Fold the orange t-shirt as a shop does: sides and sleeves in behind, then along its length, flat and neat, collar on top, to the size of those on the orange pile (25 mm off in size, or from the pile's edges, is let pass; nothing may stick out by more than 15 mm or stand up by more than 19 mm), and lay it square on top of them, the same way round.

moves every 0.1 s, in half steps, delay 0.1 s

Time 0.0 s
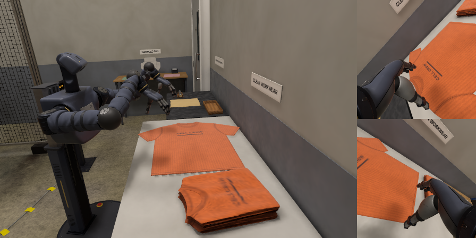C521 R467600535500600500599500484096t515488623i521606624m504606625r487607622l472604602e425581465 L473602626500600500401500516096t515512623i521394624m504394625r487393622l472396602e409609672

hold
B505500506
B517500521
L503502503 B531501539
B541502551
R510506506 L509506505 B543502553
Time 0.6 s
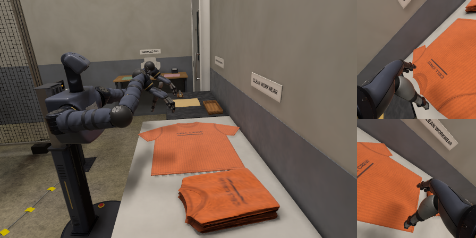C521 R476600544501600500600499492096t515488623i521606624m504606625r487607622l472604602e437581470 L475602635501600500400501507096t515512623i521394624m504394625r487393622l472396602e409609675

B538502546
R493496499 B526501533
B512500514
R491494492 L492494494
hold
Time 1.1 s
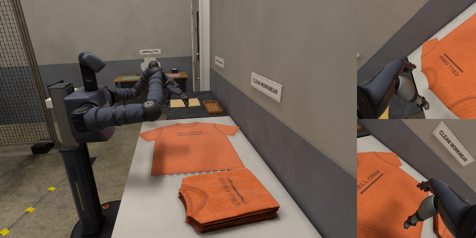C521 R492600561500600500600500505096t515488623i521606624m504606625r487607622l472604602e465581484 L479602651500600500400500495096t515512623i521394624m504394625r487393622l472396602e406609683

hold
hold
hold
hold
hold
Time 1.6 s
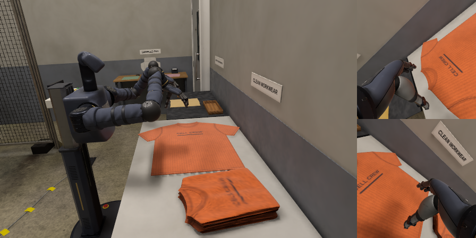C521 R492600560500600500600500505096t515488623i521606624m504606625r487607622l472604602e465581483 L479602650500600500400500495096t515512623i521394624m504394625r487393622l472396602e407609682

hold
hold
R498506480t500504501i500496501m500496500r500496500l500497502e495494475 L502512501t500496501i500504501m500504500r500504500l500503502
R496514458t500512501i500488501m500488500r500488500l500491505e488486446 L499524502t500489501i500512501m500512500r500512500l500509505e473496511
R496520439t500511501i500487501m500488500r500488500e480480428 L497534500i500513501m500512500r500512500e457488516
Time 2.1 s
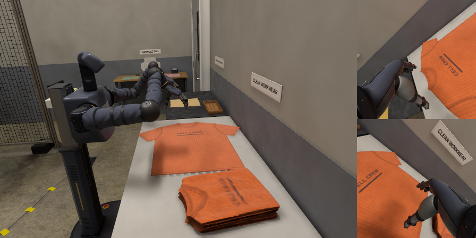C521 R491601557500600500600500504096t515490624i521603625m504604625r488604622l472603603e464581481 L479604650500600500400500495096t515510624i521397625m504396625r488396622l472397603e406609683

R495524428t500513500i500488500m500488500r500488500l501491504e473478417 L497540500t500487500i500512500m500512500r500512500l501509504e459492515
R495532422t500511500i500490500m500488500r500488500l501490503e467490412 L499550502t500488500i500510500m500512500r500512500l501510503
R495540420t500507500i500497500m500498500r500494500l501494502e466512413 L500554503t500495501i500502500m500502500r500507500l501506502
R493548415i500498500m500498500r500498500l500495501 L500560503t500485500i500508500m500505500r500505500l500505501e464508506
R491554414t500506500i500498500m500498500r500498500 L500562503t500498500i500501500m500501500e468512504
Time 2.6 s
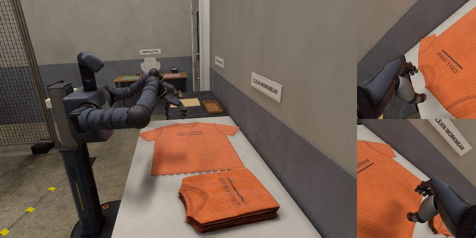C521 R490610536500600500600500505066t515507624i521587626m504589625r488587622l473589609e457578459 L479617651500600500400500495066t515494625i521413626m504412625r488413622l473411609e395608686

R490560418t501516499i500491500m500494500 L499566504t500487499i500506500m500505500e469510503
R491566424t500502500i500499500m500499500 L499566504t500504500i500499500m500502500e468502504
R490570431t500496500i500501500m500498500 L499566504t500504500
R490572437i500503500 L499566504
R491572445m500499500e451542453 L498566506e484500500
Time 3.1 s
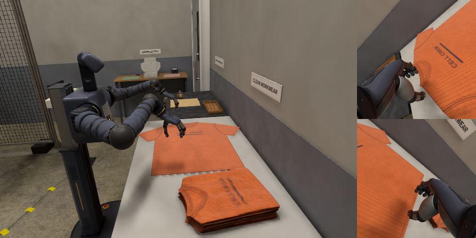C521 R487628515500600500600500505059t515512624i521584626m504585625r488585622l473587609e443590438 L479636652500600500400500495058t515489625i521416626m504415625r488415622l473413609e386610687

R490572453 L496564505e479504500
R490572463 L493560505
R490570468 L492556506
R491570474 L490550505
R493566481 L492542504
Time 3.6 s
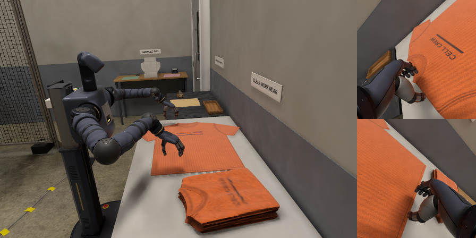C521 R485648504500600500600500505061t515509624i521584626m504584625r488585622l473587609e431599427 L477653653500600500400500495060t515491625i521416626m504415625r488415622l473413609e381611687

R493556486 L493536502
R495544490 L495530503
R498524496 L496516502
R498506499
hold
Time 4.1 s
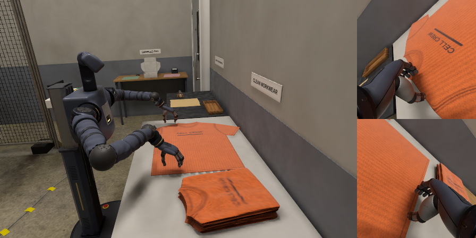C521 R483660501500600500600500505061t515509624i521584626m504584625r488585622l473587609e427603425 L476660654500600500400500495060t515491625i521416626m504415625r488415622l473413609e378612687

hold
R500500500 L500500500
R500504500 L501504498
R500510500500498500500 L501510498
R500512500 L501512498
R500512500 L500510500
R500510500 L500510500
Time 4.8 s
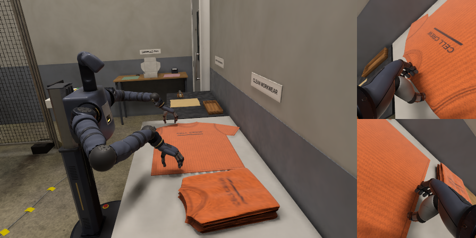C521 R483662501500600500600500505061t515509624i521584626m504584625r488585622l473587609e426604425 L476662654500600500400500495060t515491625i521416626m504415625r488415622l473413609e378614687

R500510500 L500512500
R500512500 L500510500
R500512500 L500510500
R500510500 L500512500
R500510500 L498512499
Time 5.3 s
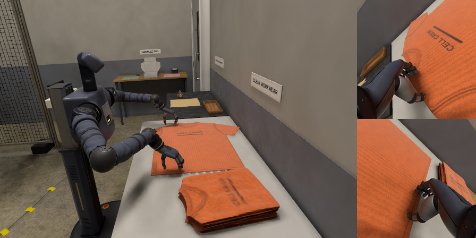C521 R483665501500600500600500506061t515509624i521584626m504584625r488585622l473587609e427605426 L476665654500600500400500495060t515491625i521416626m504415625r488415622l473413609e378616686

R500510500 L500510500
R500508500 L500508500
R500506500 L500506500
R500506500 L500506500
R500506500 L500506500
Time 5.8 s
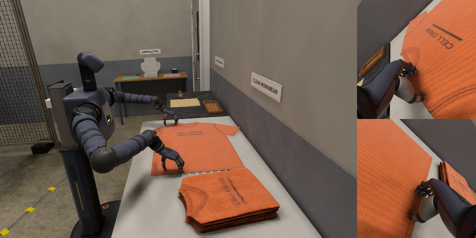C521 R483667501500600500600500505061t515509624i521584626m504584625r488585622l473587609e427606426 L476667654500600500400500495060t515491625i521416626m504415625r488415622l473413609e378617686

R500506500 L500506500
R498508499 L500508500
hold
hold
hold
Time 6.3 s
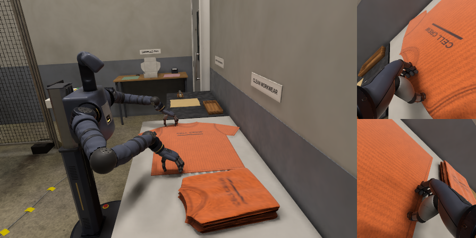C521 R483669501501600500600500506061t515509624i521584626m504585625r488585622l473587609e427607426 L476668654501600500400501495060t515491625i521416626m504416625r488415622l473413609e378618685

R500504500
R500506500 L497506500
R500508500 L500508500
Rt499500500i500500499 L500508500t500500499
L500510500i500500499
R500510500
